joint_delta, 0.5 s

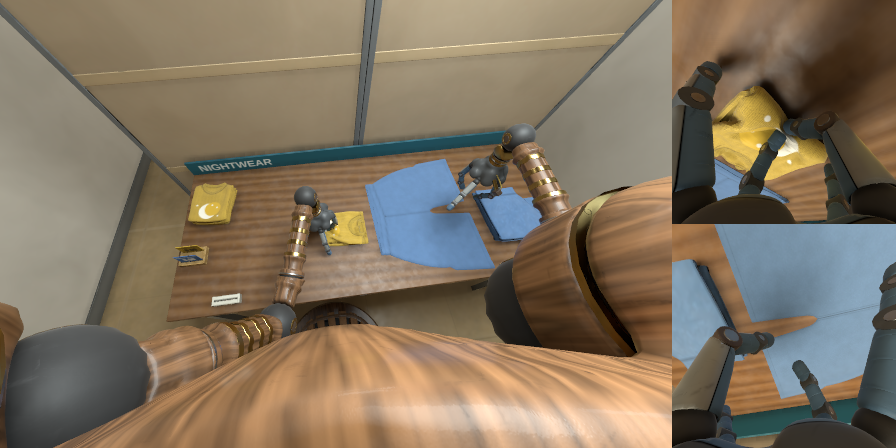R joints 88 53 -83 90 52 -96 -33, 547 -658 188, 0 0 -100, 87 49 0, 45, tips 0 -33 179, 146 0 157, 0 32 179, -146 0 158. L joints -69 12 52 90 4 -94 -75, 548 -42 25, -1 -22 -97, 4 97 -22, 0, tips 0 12 174, 116 0 177, 0 -7 173, -116 0 177. Torso joints 545. Base. Camera 97 -15 969, 44 -7 -89, -16 -99 0

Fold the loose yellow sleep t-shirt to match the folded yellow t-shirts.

R500500500500500500500501t500500500i500500500m500501500r500500500 L500502493524494475507499t500481487i499500500m500527479r500500500 B500500500
